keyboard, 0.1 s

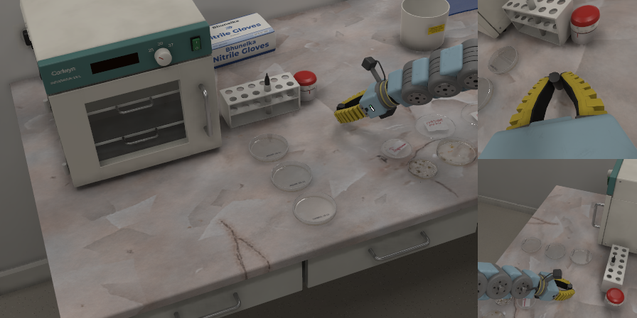R 177 1093 1420, -70 61 37, 46 -1 89, 14. Base. Camera 1135, -4 65 76, 100 7 0

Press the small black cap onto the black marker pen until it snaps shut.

> a6 r16 w1 e2 x5
